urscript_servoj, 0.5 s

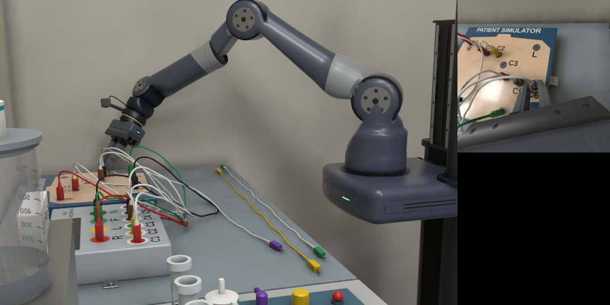R joints 33 64 54 44 48 -83, 688 -264 924, 56 26 -79, 42 -91 0, 18. Torso joints 540. Base. Camera 718 1206 1237, -23 -95 -20, -97 24 -2
servoj([0.5677, 1.1112, 0.9441, 0.7621, 0.8463, -1.4538])
rq_move(214)
set_torso([0.540])
set_base([0.000, 0.000, 0.0000])

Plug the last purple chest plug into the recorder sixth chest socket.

servoj([0.5969, 1.0241, 1.0085, 0.7387, 0.8838, -1.4277])
set_base([0.000, 0.000, 0.0004])
